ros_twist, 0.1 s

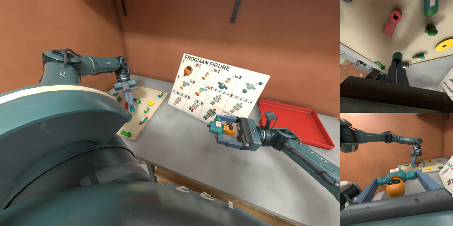R 424 158 158, -57 82 4, 82 57 0, 102. L 301 597 74, -17 -49 -86, 93 -37 2, 5. Base. Head 47 44. Camera 86 60 527, 49 53 -69, 73 -68 0

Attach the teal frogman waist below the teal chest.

right_twist: {linear: {x: 0.000, y: 0.000, z: 0.000}, angular: {x: 0.00, y: 0.00, z: 0.00}}
right_gripper: {position: 0.092}
left_twist: {linear: {x: 0.035, y: -0.205, z: 0.085}, angular: {x: -0.68, y: -0.45, z: -0.49}}
left_gripper: {position: 0.000}
cmd_vel: {linear: {x: 0.000, y: 0.000}, angular: {z: 0.00}}
head: {pan: 0.00, tilt: 0.00}
